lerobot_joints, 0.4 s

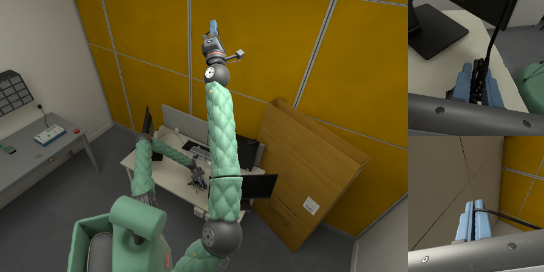R joints 150 -1 -80 58 14 -2 16, 460 395 1498, 15 84 53, 49 40 -78, 2. L joints 15 89 -61 91 -6 50 47, 523 639 127, 36 -80 -49, -93 -37 -8, 15. Torso joints 827. Camera 199 -455 1793, 20 69 -69, 97 -25 3
{"right_j1.pos": 150.3, "right_j2.pos": -1.0, "right_j3.pos": -80.4, "right_j4.pos": 58.1, "right_j5.pos": 13.6, "right_j6.pos": -1.6, "right_j7.pos": 16.3, "right_grip.pos": 2, "left_j1.pos": 14.5, "left_j2.pos": 88.8, "left_j3.pos": -61.0, "left_j4.pos": 91.4, "left_j5.pos": -6.1, "left_j6.pos": 50.4, "left_j7.pos": 46.5, "left_grip.pos": 14, "t1.pos": 827.2}

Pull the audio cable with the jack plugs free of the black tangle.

{"right_j1.pos": 150.8, "right_j2.pos": -1.2, "right_j3.pos": -80.9, "right_j4.pos": 57.2, "right_j5.pos": 13.9, "right_j6.pos": -0.9, "right_j7.pos": 16.6, "right_grip.pos": 0, "left_j1.pos": 14.2, "left_j2.pos": 87.8, "left_j3.pos": -61.1, "left_j4.pos": 90.1, "left_j5.pos": -6.3, "left_j6.pos": 50.6, "left_j7.pos": 45.9, "left_grip.pos": 13, "t1.pos": 827.2}
